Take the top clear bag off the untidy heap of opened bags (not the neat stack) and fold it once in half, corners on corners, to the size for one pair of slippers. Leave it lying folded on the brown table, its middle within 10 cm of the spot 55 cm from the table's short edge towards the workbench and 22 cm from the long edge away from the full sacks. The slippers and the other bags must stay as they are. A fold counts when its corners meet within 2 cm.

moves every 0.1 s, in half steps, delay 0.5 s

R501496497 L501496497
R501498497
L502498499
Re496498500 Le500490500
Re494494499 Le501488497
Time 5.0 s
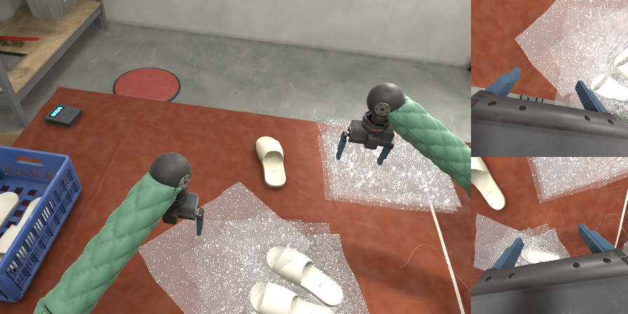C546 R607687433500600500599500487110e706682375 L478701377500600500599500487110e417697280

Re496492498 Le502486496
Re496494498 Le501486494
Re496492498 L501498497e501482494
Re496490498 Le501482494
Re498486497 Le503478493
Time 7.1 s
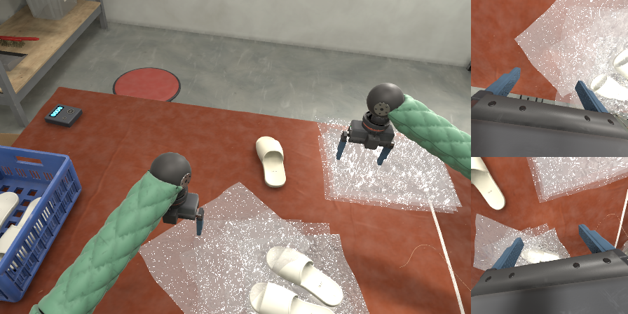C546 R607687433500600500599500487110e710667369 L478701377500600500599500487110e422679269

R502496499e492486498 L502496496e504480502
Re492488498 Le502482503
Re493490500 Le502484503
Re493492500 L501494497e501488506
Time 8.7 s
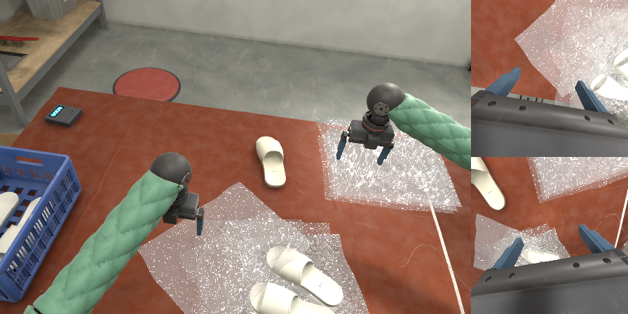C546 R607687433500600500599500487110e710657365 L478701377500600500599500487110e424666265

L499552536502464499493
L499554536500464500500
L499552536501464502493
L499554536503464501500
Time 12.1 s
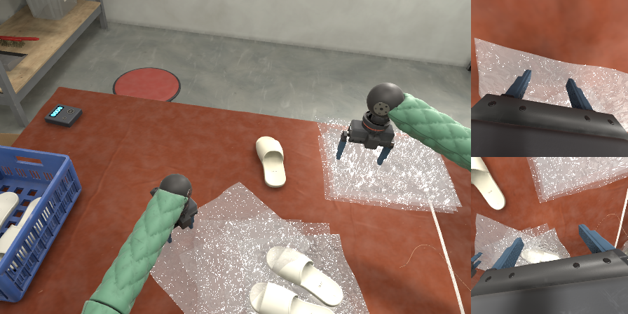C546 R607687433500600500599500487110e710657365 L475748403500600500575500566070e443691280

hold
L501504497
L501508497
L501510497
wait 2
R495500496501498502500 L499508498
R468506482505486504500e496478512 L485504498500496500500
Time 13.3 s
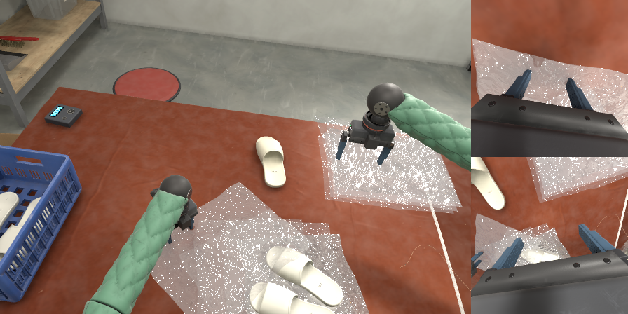C546 R607687433500600500599500487110e710657365 L475749403500600500575500566070e443692280

R431518460510470508500 L452500487500488500500
R427516461510470508500 L450500484500488500500
R424518457510470508497 L447500479500486500500
R428518460509470506500 L447500474501486502500
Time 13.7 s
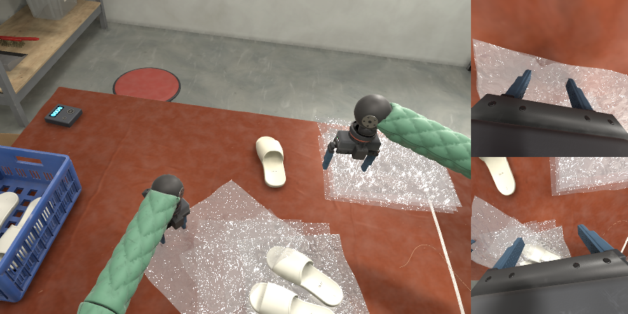C546 R593691426496600505600504506105e708654367 L468749403501600499572500570070e442691279

R427518461510470508500 L446500470501486502500
R425518459510470508500e456512506 L445500464500484500500
R427518458510470508497 L444500459500484500500
R425516459510470508500 L443500453500484500500
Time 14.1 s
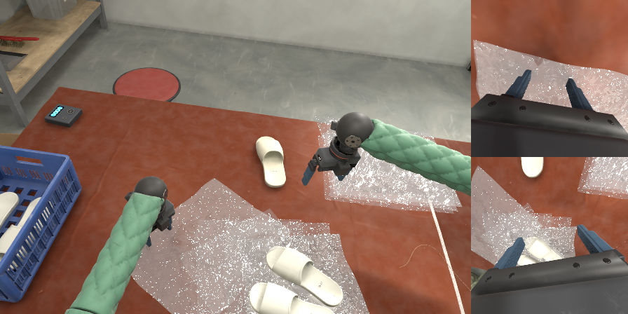C546 R577695417488599510595508530102e701658367 L458749400501600500565500576070e440689275

R425518459510470508500 L444500447500482500500
R428518460509470506500 L447500444500482500500
R427518458509470506497 L449500440501482502500
R425516459510470508500 L449500435499482503500
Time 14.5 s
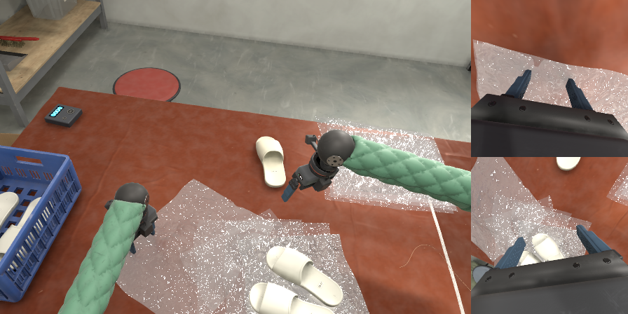C546 R560700409480597514585510551099e693662368 L446749393501600500556500583070e438686268

R426518456510468508500e449510501 L451500432498482501500
R426518456510468508500e447506502 L452500429500482500500
R428516460510470508497 L456500428500482500500
R424516457510470508500 L456500424500482500500
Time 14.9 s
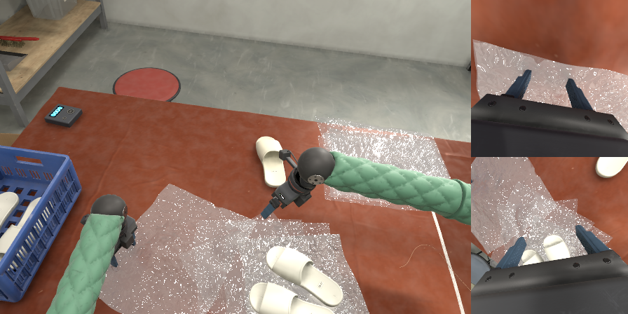C546 R544705399472595514570510570096e684665368 L434749382501600500545500589070e436685258

R427518458510470508500 L458500425500482500500
R429516457510470508500 L462500427498484501500
R426518456510470508497 L465500428499484503500
R426518456510470508500 L466500429501484502500
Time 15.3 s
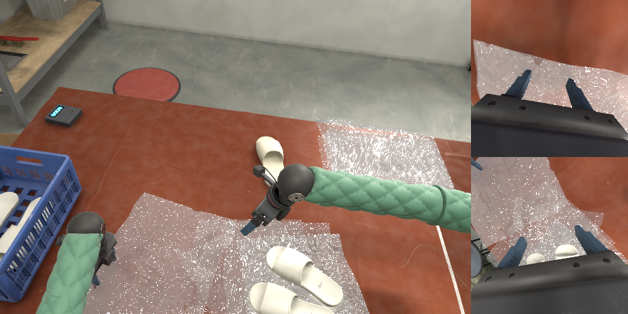C546 R527709390463592513551508586093e674667368 L424749368501600500533500594070e437683244

R433516459509472506500e441502496 L470500436500486500500
R457508472505482504500 L482500459
L496500486
hold
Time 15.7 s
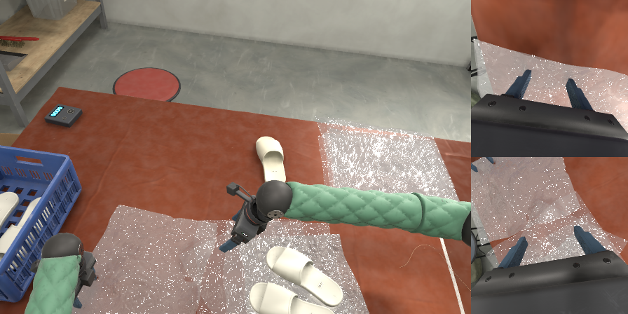C546 R511714381455589510529504596090e663670367 L415749352501600500521500598071e441683231

hold
hold
hold
R501496494 L500500496
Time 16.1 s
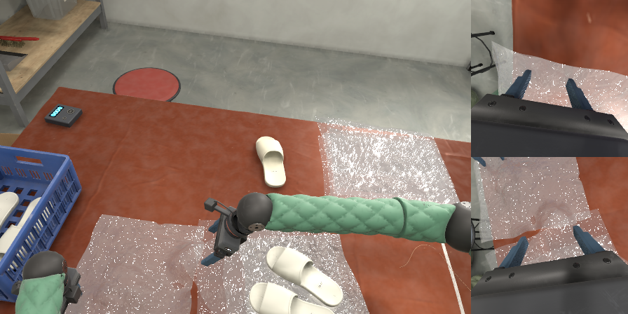C546 R499717374451587507513500599090e653671366 L410749342501600500513500599070e444683221

R502494496
hold
hold
hold
R483508492501500502485 L510464487511498498505e510498475
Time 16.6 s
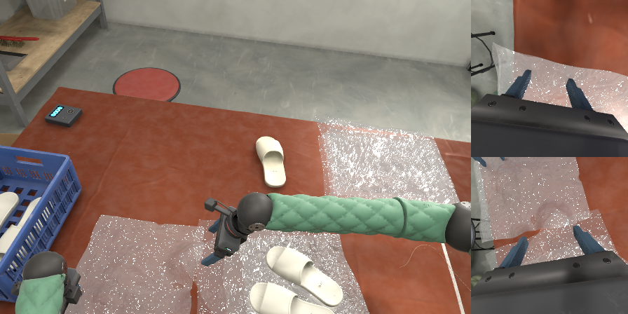C546 R499717374450587506513500599090e653671366 L410749342500600500513500599070e444683221

R464520487500500504472 L522432475524498497507
R456526482500500504500 L529436452531500497500
R458532486502500503463 L530454430535500495510
R454534486 L530462418536500494500
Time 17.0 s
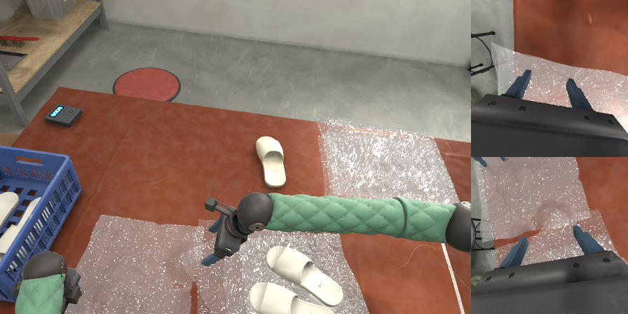C546 R499716374450587506513500599090e653671366 L410749342500600500513500599070e444683221

R455534488501500502497 L529466421536500494500
R462536488 L527480429537500496500
R470538490499500503497 L525494438537500496500
R477538493 L524502443536500494500
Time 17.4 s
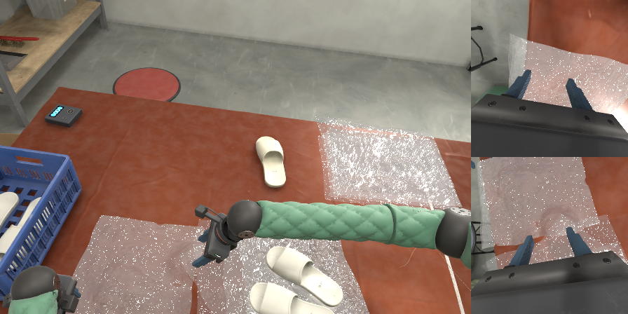C546 R491722371448585506513500599054e647673364 L415738335502598518512482598070e452684208

R474538492501500502496 L524502440538500493500
R475536490e465512481 L523500441536500494500
R476536491501500502500e468510482 L524504443536500494500
R484532493e473512483 L527520455537500496500
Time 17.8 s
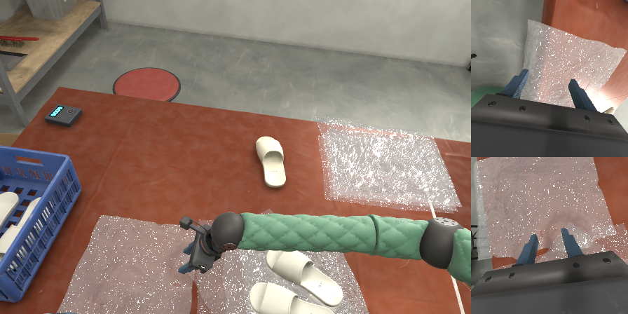C546 R482730369447585507513500599043e638678359 L421733319505590544512456589080e475689186

R492524495e483510487 L528536466537500496500
R498522497e487508490 L530542472536500494500
R497520495 L528542476536500494500
R498514497 L523540491535500495500
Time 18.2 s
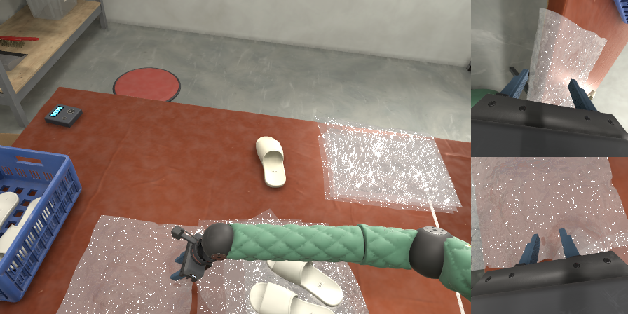C546 R476739367446584506513500599039e632681355 L426734306509574567509433573080e500694174

R499508498 L519538507535500495500
R501506497 L518534517533500496500
R501504497 L515530521532500495495
R502502499 L516520549530500496500
